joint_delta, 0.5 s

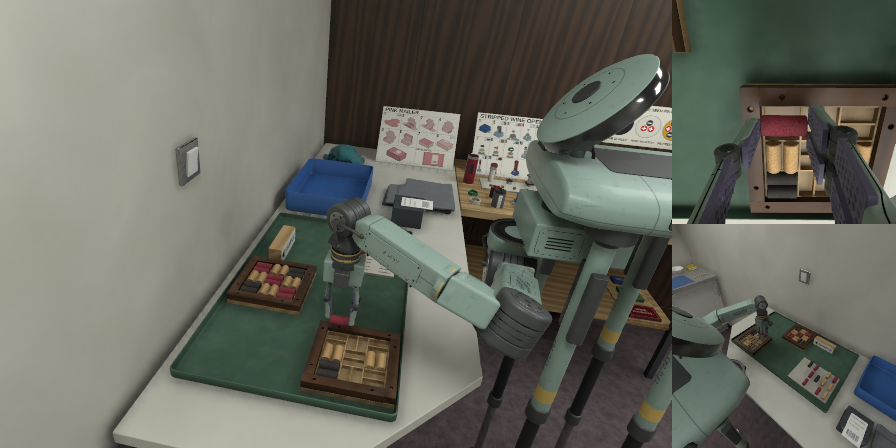R joints -84 104 72 111 70 101 59, 612 187 94, 0 -1 -100, -100 0 0, 43. Torso joints 546. Base. Camera 515 989 741, 13 -88 -46, -98 -18 6

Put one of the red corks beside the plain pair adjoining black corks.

R480508522477510487548496 B500500500
